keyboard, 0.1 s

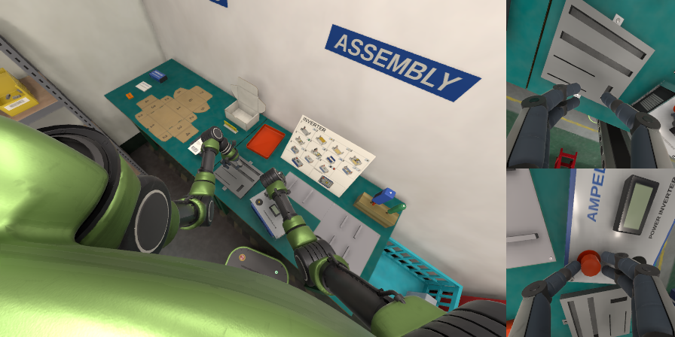R 104 927 368, -8 99 -9, -66 -12 -74, 29, tips 0 -23 146, 12 23 147, -12 23 147. L -111 867 495, 1 100 -1, 95 -1 -31, 30, tips 0 24 146, 12 -23 146, -12 -23 146. Base. Camera 1015, 0 87 49, 100 0 0

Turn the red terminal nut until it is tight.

R> q10 x12
